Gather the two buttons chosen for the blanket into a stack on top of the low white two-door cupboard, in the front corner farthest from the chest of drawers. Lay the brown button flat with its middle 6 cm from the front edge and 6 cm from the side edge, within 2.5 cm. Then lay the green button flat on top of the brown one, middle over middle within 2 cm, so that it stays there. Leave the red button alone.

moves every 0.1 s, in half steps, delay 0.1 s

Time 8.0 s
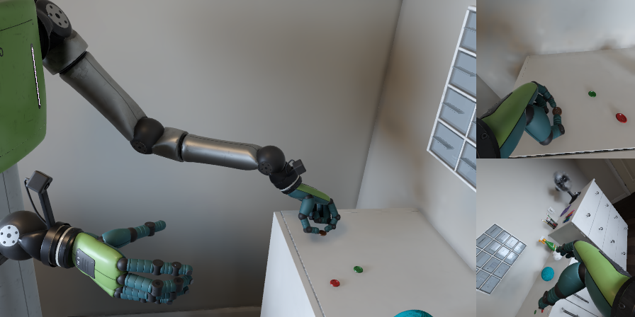C526 R483606388590506544544502410096t515488623i521606624m504606625r487607622l472604602e352636378 L565660484522585452409500458007t518470607i518438608m506457568r490459560l478459554e450624525

L481506556500490500500e475512537
L484512548500490500500
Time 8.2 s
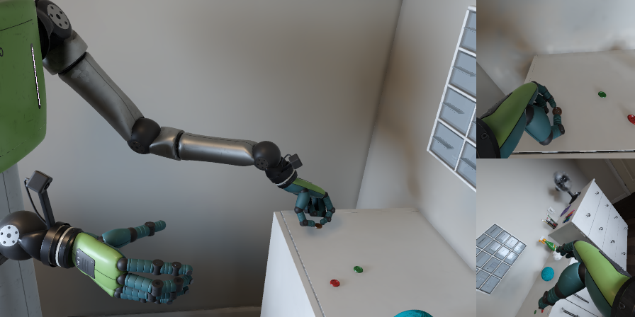C526 R483606388590506544544502410096t515488623i521606624m504606625r487607622l472604602e352636378 L563660491524585453411500455007t518470607i518438608m506457568r490459560l478459554e447626529

L489516540500494500500
L491520530
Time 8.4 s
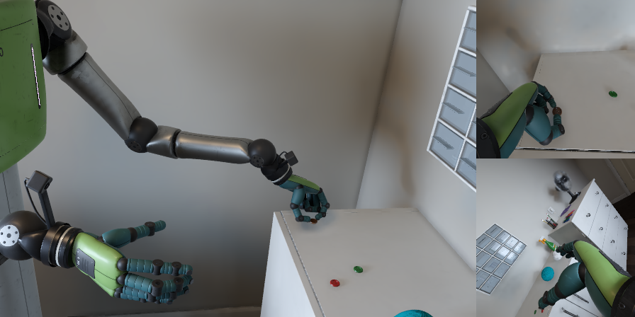C526 R483606388590506544544502410096t515488623i521606624m504606625r487607622l472604602e352636378 L562661495526585454412500452007t518470607i518438608m506457568r490459560l478459554e446626531

L495522519500498500500
L497524508
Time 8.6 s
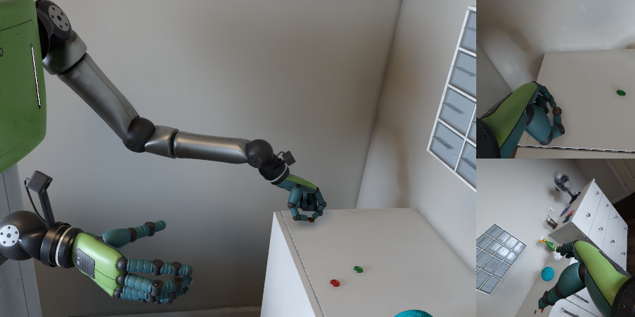C526 R483606388590507544544502410096t515488623i521606624m504606625r487607622l472604602e352636378 L561663499526585454413500451007t518470607i518438608m506457568r490459560l478459554e444627533

L498520501
L500514500
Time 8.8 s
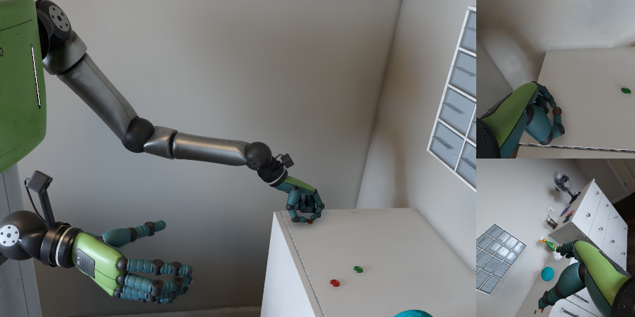C526 R483606388590507544544502410096t515488623i521606624m504606625r487607622l472604602e352636378 L561665499526585454413500451007t518470607i518438608m506457568r490459560l478459554e443627532

hold
hold
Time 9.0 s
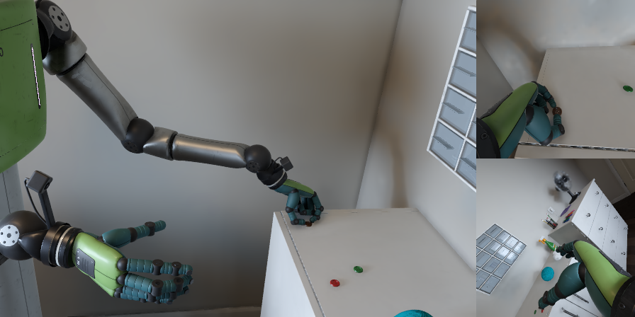C526 R483606388590507544544502410096t515488623i521606624m504606625r487607622l472604602e352636378 L561667500526585454413500451008t518470607i518438608m506457568r490459560l478459554e443628532

Li501502499
Li500501500
